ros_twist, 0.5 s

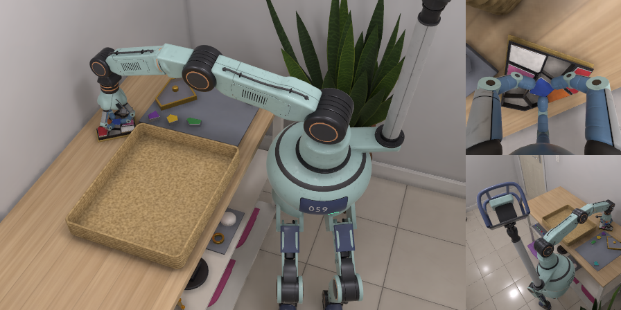R -286 -676 20, 1 -6 -100, 6 -100 6, 30, tips 0 -23 132, 20 10 132, -21 11 132. Base. Camera 1107 -228 1241, -71 -3 -71, 0 100 -4

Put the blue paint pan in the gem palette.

twist: {linear: {x: 0.000, y: 0.000, z: 0.000}, angular: {x: 0.00, y: 0.00, z: 0.00}}
gripper: {position: 0.037}
thumb: {thumb_x: 0.000, thumb_y: -0.020, thumb_z: 0.005}
index: {index_x: 0.029, index_y: 0.008, index_z: 0.014}
middle: {middle_x: -0.030, middle_y: 0.015, middle_z: 0.016}
cmd_vel: {linear: {x: 0.000, y: 0.000}, angular: {z: 0.000}}
